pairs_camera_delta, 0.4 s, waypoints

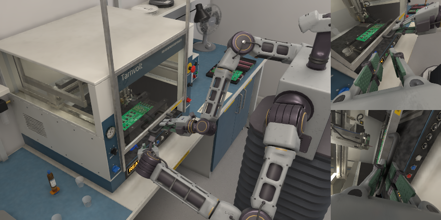R 0 73 1488, -79 -2 61, 28 87 40, 12. L -69 170 1299, -3 -11 99, 99 -13 2, 29. Camera 1117, -1 -82 -58

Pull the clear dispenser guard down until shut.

R: position x=+1 y=+56 z=+38 rotation rx=-0.5 ry=+0.0 rz=-0.8 grip=-4 | L: position x=-1 y=+0 z=+1 rotation rx=+0.0 ry=+0.1 rz=+0.0
